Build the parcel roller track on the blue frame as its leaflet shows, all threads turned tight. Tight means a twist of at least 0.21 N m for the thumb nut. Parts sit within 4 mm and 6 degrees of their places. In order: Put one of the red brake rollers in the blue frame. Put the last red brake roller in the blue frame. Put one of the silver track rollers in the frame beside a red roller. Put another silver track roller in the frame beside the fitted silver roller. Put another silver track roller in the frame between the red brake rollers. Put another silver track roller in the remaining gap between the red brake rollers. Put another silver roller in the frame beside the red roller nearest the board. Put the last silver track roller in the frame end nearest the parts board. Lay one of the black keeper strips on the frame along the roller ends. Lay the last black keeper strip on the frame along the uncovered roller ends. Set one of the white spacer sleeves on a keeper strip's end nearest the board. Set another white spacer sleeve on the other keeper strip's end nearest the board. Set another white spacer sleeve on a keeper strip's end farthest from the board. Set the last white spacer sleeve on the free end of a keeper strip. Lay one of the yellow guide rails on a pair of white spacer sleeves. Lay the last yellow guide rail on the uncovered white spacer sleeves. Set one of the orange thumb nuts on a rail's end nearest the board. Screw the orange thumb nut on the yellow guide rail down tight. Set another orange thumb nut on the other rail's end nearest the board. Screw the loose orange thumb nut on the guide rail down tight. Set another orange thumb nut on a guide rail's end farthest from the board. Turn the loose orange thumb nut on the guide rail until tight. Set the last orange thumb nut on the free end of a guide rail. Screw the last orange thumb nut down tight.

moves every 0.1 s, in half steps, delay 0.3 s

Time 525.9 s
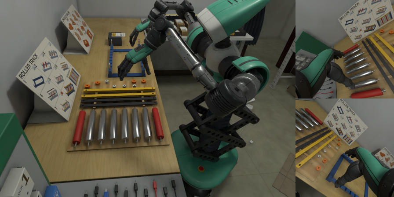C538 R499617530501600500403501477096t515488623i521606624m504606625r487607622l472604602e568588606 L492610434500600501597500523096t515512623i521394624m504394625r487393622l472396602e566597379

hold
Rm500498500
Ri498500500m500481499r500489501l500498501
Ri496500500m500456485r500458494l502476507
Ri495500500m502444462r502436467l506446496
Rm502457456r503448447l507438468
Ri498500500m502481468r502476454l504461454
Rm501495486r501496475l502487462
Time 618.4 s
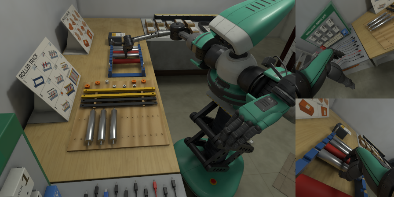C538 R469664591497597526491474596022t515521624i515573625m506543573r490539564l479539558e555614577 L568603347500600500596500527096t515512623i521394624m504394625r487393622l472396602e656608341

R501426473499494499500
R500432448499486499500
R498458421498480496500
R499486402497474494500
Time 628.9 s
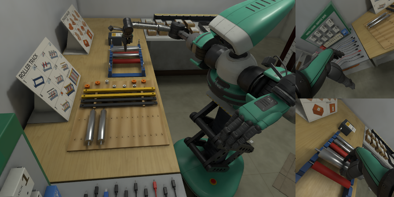C538 R469649578500600499488501599014t514528624i515568625m506545563r490543556l478542550e554613577 L568603348500600500596500527096t515512623i521394624m504394625r487393622l472396602e656608341

R500514500
hold
hold
hold
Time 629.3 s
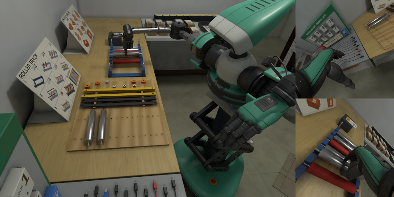C538 R470658580500600500491500600014t514528624i515568625m506545563r490543556l478542550e555613578 L568603347500600500596500527096t515512623i521394624m504394625r487393622l472396602e656608341

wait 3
R501510499
R503522497500502500500
R501524499
R500520500
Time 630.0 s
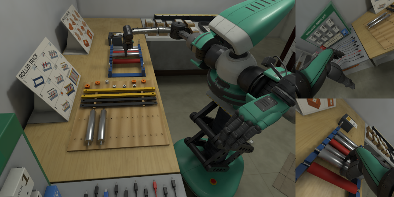C538 R470659580500600500491500600014t514528624i515568625m506545563r490543556l478542550e555613578 L568603347500600500596500527096t515512623i521394624m504394625r487393622l472396602e656608341

R500510500
hold
hold
hold
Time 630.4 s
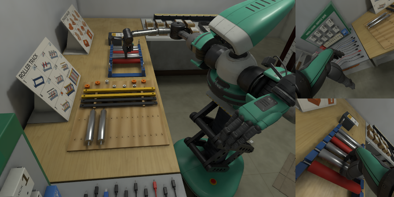C538 R470664580500600500492500600014t514528624i515568625m506545563r490543556l478542550e555613577 L568603347500600500596500527096t515512623i521394624m504394625r487393622l472396602e656608341

Rt501517495i503483495
Rt500506499i501494499
Rt500499500i500501500
Rt500499500i500501500
Rt500498500i500501500
Rt500497500i500502500
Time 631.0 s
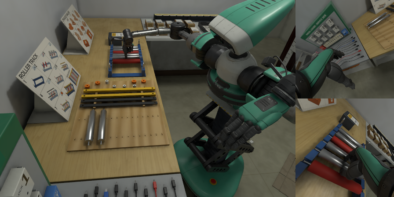C538 R470664580500600500492500600015t514527624i515569625m506545563r490543556l478542550e555613577 L568603347500600500596500527096t515512623i521394624m504394625r487393622l472396602e656608341

Rt500496500i500503500
Ri500501500
Rt500495500i500502500
hold
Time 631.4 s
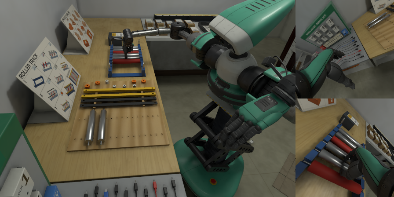C538 R470664580500600500492500600017t514526624i515570625m506545563r490543556l478542550e555613577 L568603347500600500596500527096t515512623i521394624m504394625r487393622l472396602e656608341

Rt500494500
Rt500494501
Rt500493501i499503500
R501498499
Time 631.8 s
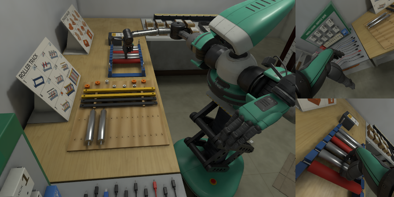C538 R470664580500600500492500600017t514526624i515570625m506545563r490543556l478542550e555613577 L568603347500600500596500527096t515512623i521394624m504394625r487393622l472396602e656608341

R500494497t500492501
R499478499
R500462500t499492501i499503500e497504500
R500444500t499497501i500499500e497504500
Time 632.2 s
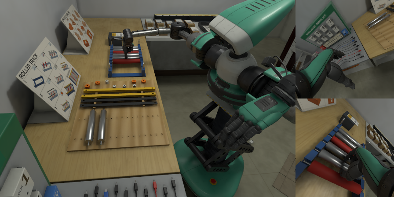C538 R470664580500600500492500600018t514525623i515571625m506545563r490543556l478542550e555613577 L568603347500600500596500527096t515512623i521394624m504394625r487393622l472396602e656608341

R500430494t501501500i501498500m500499505r500498504l500498504e493500499
R498428470500492500500t501503500m500499506r500499504l500499503e487496496
R496436444500484500500i501499501m500500506r500498507l501498506
R492462415500476500500t500502500i500500501m500500506l501499502
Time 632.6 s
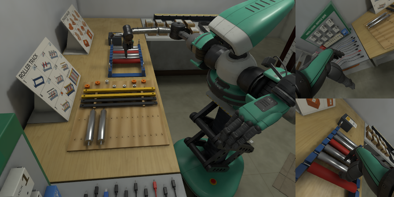C538 R470656580500600500492500600027t514518625i514574625m506545563r490543556l478542550e555614577 L568603347500600500596500527096t515512623i521394624m504394625r487393622l472396602e656608341

R490488397500472500500t500501500m500500502r500500504l500500502
R488500390500470500500m500500502r500500502l500500502
R488500390499468499500m500500502r500500502
R490500391499468499500
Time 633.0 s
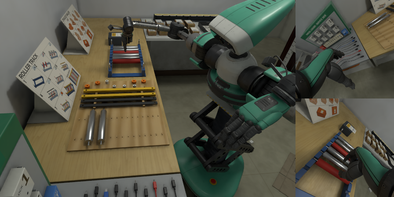C538 R469644569500600500481500598023t515520625i515572626m506544570r490541562l478540556e551613576 L568603347500600500596500527096t515512623i521394624m504394625r487393622l472396602e656608341

R490500391500470500500m500500502r500500502l501500502
R490500389500470500500m500500502
R490500389499470499500e457496467
R490500391497470500500e458492463
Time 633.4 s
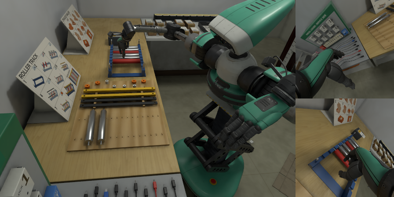C538 R467643545500600500459500591023t515521625i515572626m506544572r490541565l478539558e544613572 L568603347500600500596500527096t515512623i521394624m504394625r487393622l472396602e656608341

R490500391499468501500e458494460
R490502391500468500500e458496457
R490500391499470499500
R490498391497470500500
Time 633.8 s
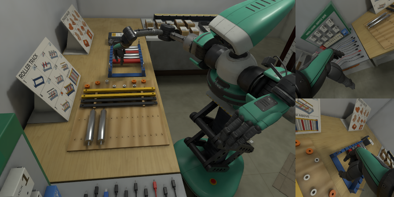C538 R464643521500600500439500580022t515521625i515572626m506544574r490541566l479540559e535612564 L568603347500600500596500527096t515512623i521394624m504394625r487393622l472396602e656608341

R491500390499470501500
R490500391499468501500
R490500391499468501500
R491500393500470500500e470492439
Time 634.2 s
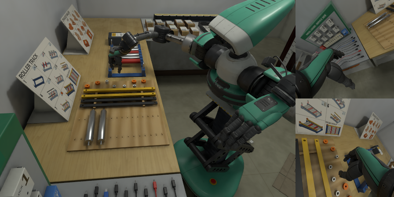C538 R462644497501600500423500563022t515521625i515572626m506544574r490541566l479540559e525612553 L568603347500600500596500527096t515512623i521394624m504394625r487393622l472396602e656608341

R490500391500470500500e471490431
R490498391499470501500e475494430
R491500390497470500500e480498431
R491500393497468500500e482498428
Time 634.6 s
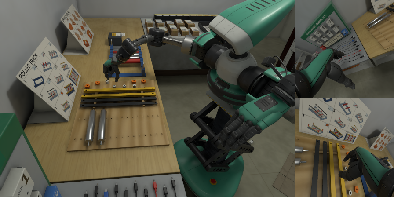C538 R460644474500600501410500544022t515521625i515572626m506544574r490541566l479540559e517611540 L568603347500600500596500527096t515512623i521394624m504394625r487393622l472396602e656608341

R491502393499468501500e487500427
R490506391499470501500e491500420
R490514394499470501500e495502421
R490524405499472501500
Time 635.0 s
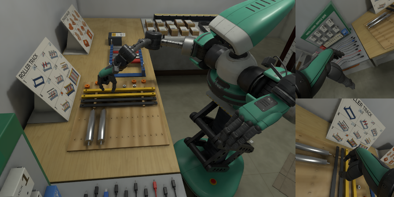C538 R458644450501600500402501522022t515521625i515572626m506544574r490541566l479540559e513610524 L568603347500600500596500527096t515512623i521394624m504394625r487393622l472396602e656608341

R492536421499478501500
R494546445499484501500
R498550468499490501500
R497542486
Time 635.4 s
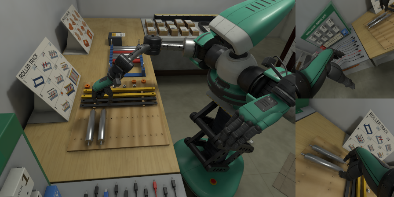C538 R456646427500600501400500499022t515521625i515572626m506544574r490541566l479540559e511610507 L568603347500600500596500527096t515512623i521394624m504394625r487393622l472396602e656608341

R498530496
R500514500
hold
hold
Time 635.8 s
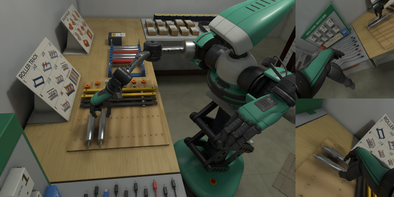C538 R455656418500600501400500491022t515521625i515572626m506544574r490541566l479540559e512615500 L568603347500600500596500527096t515512623i521394624m504394625r487393622l472396602e656608341

hold
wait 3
R500514500
R500530500500498500500
R500540500
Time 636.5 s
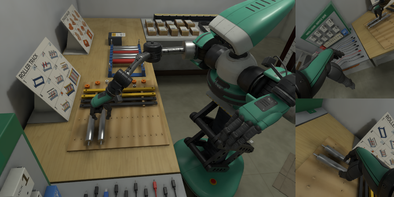C538 R455658418500600500400500491022t515521625i515572626m506544574r490541566l479540559e512616500 L568603347500600500596500527096t515512623i521394624m504394625r487393622l472396602e656608341

R500540500e500512503
R501534501e501508501
R501522501
R501510501
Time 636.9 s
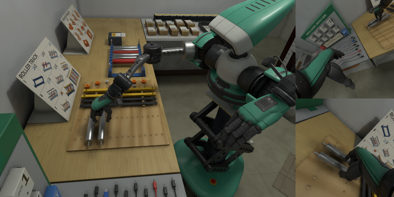C538 R455663418500600500400500490022t515521625i515572626m506544574r490541566l479540559e512619501 L568603347500600500596500527096t515512623i521394624m504394625r487393622l472396602e656608341

hold
hold
R500500500
Rt500504500i500496500
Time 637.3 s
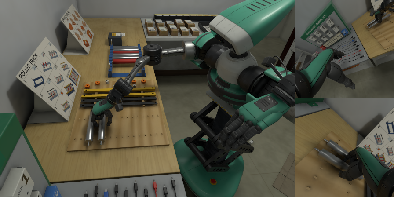C538 R455669418500600500400500490022t515521625i515572626m506544574r490541566l479540559e512620501 L568603347500600500596500527096t515512623i521394624m504394625r487393622l472396602e656608341

Rt500506500i500493500
hold
Rt500505500i500498500
Rt501505499i501493498
Rt501513497i502484496m500500498r500500497l500500498
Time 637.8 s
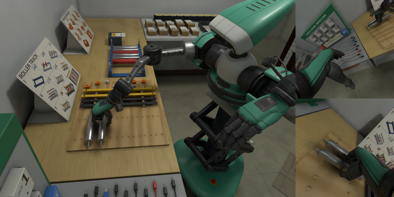C538 R455669418500600500400500490018t515524625i515570626m506544574r490541566l479540559e512620501 L568603347500600500596500527096t515512623i521394624m504394625r487393622l472396602e656608341

Rt502521493i503476492m500500497
Rt502523493i504475492m500500497r500500497l501500497
R501496499t502524492m500500497r500500497
R500480500i504475492m500500497r500500497l501501498
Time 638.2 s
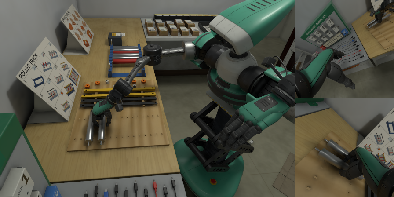C538 R455669418500600500400500490015t515526625i515568626m506544574r490541566l479540559e512620501 L568603347500600500596500527096t515512623i521394624m504394625r487393622l472396602e656608341

R500460500m500500497r500500497l500500498
R500440500m500500497r500500497l500500498
R500426503
R502414516500496500500m500500497r500501497l500501498
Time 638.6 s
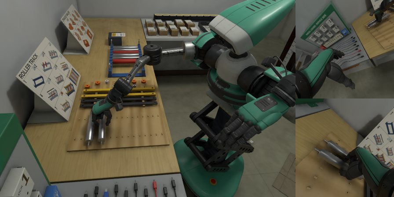C538 R455667418500600500400500490014t515526624i515567626m506544569r490541562l479540555e512620501 L568603347500600500596500527096t515512623i521394624m504394625r487393622l472396602e656608341

R502408532501490499500e497460535
R506420561501480499500m500500497r500501498l500501498e496466565
R511442585503472497500e500482593
R511466602503468497500m500501498r500501498l500501499e507496609
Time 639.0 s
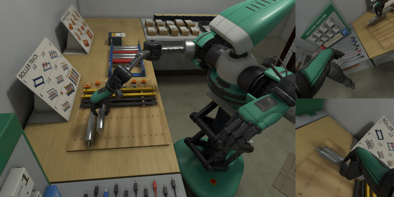C538 R455651420500600500401500488014t515526624i515567626m507544566r490541559l479540553e512614502 L568603347500600500596500527096t515512623i521394624m504394625r487393622l472396602e656608341

R512486607503466497500e516508611
R512494610503466497500e524510608
R514500610504466496500e534510607
R514500610504464496500e540508598
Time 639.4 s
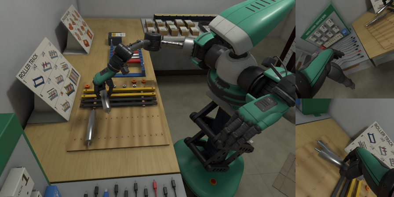C538 R457640439501600503405502468014t515526624i515567626m507544563r490542557l478541551e512610520 L568603347500600500596500527096t515512623i521394624m504394625r487393622l472396602e656608341

R513498609504464496500
R512498610506464497500
R513500609506466497500
R513500609504466496500
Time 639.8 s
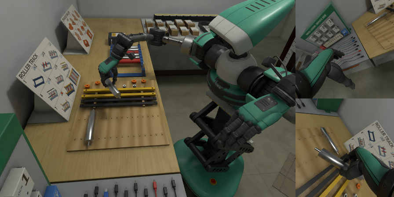C538 R460640462503600506417505445015t515526624i515567626m507545563r490542556l478542551e519612543 L568603347500600500596500527096t515512623i521394624m504394625r487393622l472396602e656608341

R513498609504466496500
R513498609504466496500
R513498609504464496500
R513498609504464498500
